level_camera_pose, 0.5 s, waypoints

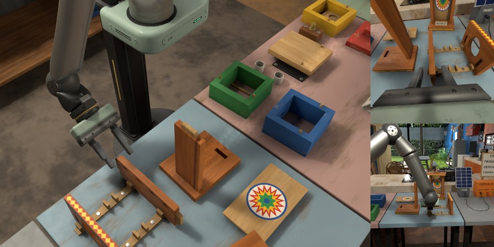R -157 742 500, 59 58 -56, -69 0 -72, 46. Camera 831, 0 78 63, 100 0 0
R461686375559558444431500428046

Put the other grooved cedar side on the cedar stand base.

R470694366559558443431500428046
